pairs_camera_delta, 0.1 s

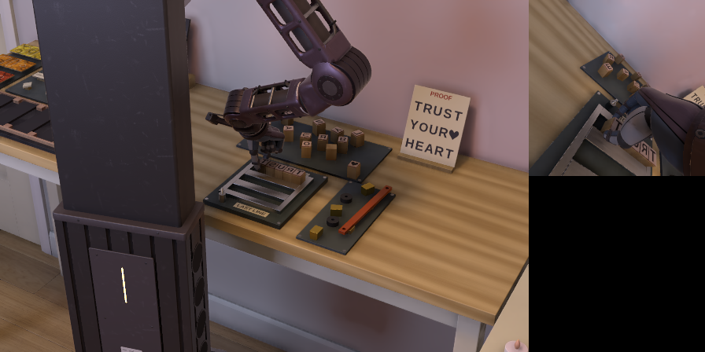R -5 -31 1920, 1 85 52, 52 -45 73, 11, tips 13 22 104, 13 54 105, 6 37 53, -9 36 47, -18 35 43. Base. Camera 1858, -1 -85 -53

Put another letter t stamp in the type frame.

position x=+0 y=+1 z=+1 grip=+3 thumb thumb_x=+0 thumb_y=-3 thumb_z=+0 index index_x=+0 index_y=+3 index_z=+0 middle middle_x=+0 middle_y=+0 middle_z=+1 ring ring_x=+0 ring_y=-1 ring_z=+0 little little_x=+0 little_y=+0 little_z=+0 | base forward=+0 left=+0 turn_left=+0.0
